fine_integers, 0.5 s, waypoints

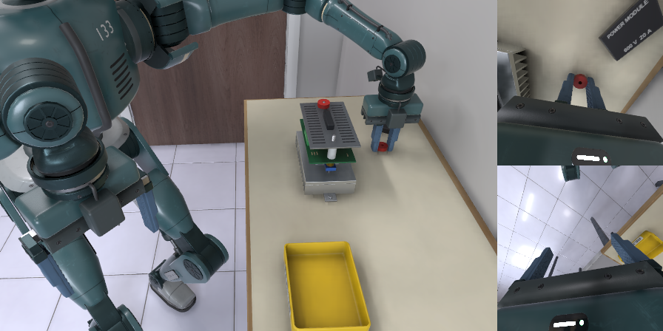R 391 -144 946, 0 0 -100, 0 100 0, 110. L 463 468 774, 1 0 -100, 73 68 0, 23. Base. Camera 710 -232 1325, -52 54 -66, 74 67 -3
39051,-14433,94611,1,31405,61,11000,46331,46830,77367,12441,28747,-15,2342,0,0,0

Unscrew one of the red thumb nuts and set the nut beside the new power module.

39061,-14422,94592,-1,31410,57,11000,46332,46832,77267,12431,28754,-36,3542,-2,0,0
